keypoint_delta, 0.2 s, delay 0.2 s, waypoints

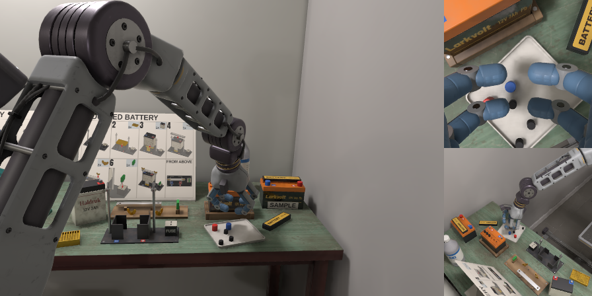R 48 386 863, 15 90 40, 93 1 -36, 17, tips 18 -16 130, 18 16 130, -18 16 131, -18 -16 131. Camera 454, 1 25 97, 100 -4 0

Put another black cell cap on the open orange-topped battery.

R505522469479500498491500507t500500501i500500500m500499499r500500499
